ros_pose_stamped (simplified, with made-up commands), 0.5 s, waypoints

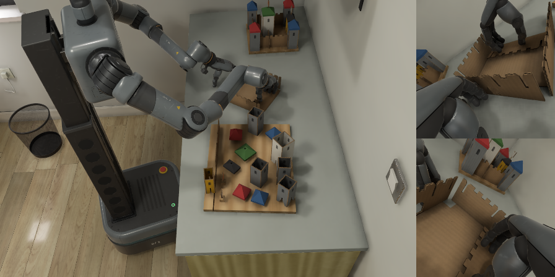R 653 -72 26, 1 1 -100, 76 65 1, 46, tips 17 16 123, 26 79 124, 6 78 124, -15 79 121. L 529 75 16, 1 0 -100, -100 7 -1, 88, tips 16 5 124, 28 -99 125, 6 -99 125, -17 -99 121. Base. Camera 156 -1202 1232, 13 63 -77, 95 -29 -8
right_pose: {position: {x: 0.6533, y: -0.0721, z: 0.0263}, orientation: {x: 0.416, y: 0.909, z: 0.006, w: 0.002}}
right_gripper: {position: 0.0460}
right_thumb: {thumb_x: 0.0172, thumb_y: 0.0158, thumb_z: 0.1235}
right_index: {index_x: 0.0264, index_y: 0.0786, index_z: 0.1243}
right_middle: {middle_x: 0.0056, middle_y: 0.0780, middle_z: 0.1242}
right_ring: {ring_x: -0.0154, ring_y: 0.0787, ring_z: 0.1212}
left_pose: {position: {x: 0.5288, y: 0.0750, z: 0.0160}, orientation: {x: -0.682, y: 0.731, z: -0.004, w: 0.003}}
left_gripper: {position: 0.0876}
left_thumb: {thumb_x: 0.0165, thumb_y: 0.0052, thumb_z: 0.1235}
left_index: {index_x: 0.0283, index_y: -0.0988, index_z: 0.1248}
left_middle: {middle_x: 0.0056, middle_y: -0.0989, middle_z: 0.1250}
left_ring: {ring_x: -0.0173, ring_y: -0.0993, ring_z: 0.1213}
base: {forward: 0.0000, left: 0.0000, turn_left: 0.000}

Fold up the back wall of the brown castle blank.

right_pose: {position: {x: 0.6676, y: -0.0893, z: 0.0491}, orientation: {x: 0.418, y: 0.908, z: -0.001, w: -0.001}}
right_gripper: {position: 0.0458}
right_thumb: {thumb_x: 0.0173, thumb_y: 0.0161, thumb_z: 0.1235}
right_index: {index_x: 0.0268, index_y: 0.0782, index_z: 0.1249}
right_middle: {middle_x: 0.0056, middle_y: 0.0778, middle_z: 0.1246}
right_ring: {ring_x: -0.0158, ring_y: 0.0785, ring_z: 0.1212}
left_pose: {position: {x: 0.5286, y: 0.0759, z: 0.0145}, orientation: {x: -0.680, y: 0.734, z: -0.003, w: -0.001}}
left_gripper: {position: 0.0879}
left_thumb: {thumb_x: 0.0166, thumb_y: 0.0045, thumb_z: 0.1234}
left_index: {index_x: 0.0286, index_y: -0.0986, index_z: 0.1249}
left_middle: {middle_x: 0.0056, middle_y: -0.1000, middle_z: 0.1247}
left_ring: {ring_x: -0.0171, ring_y: -0.0995, ring_z: 0.1212}
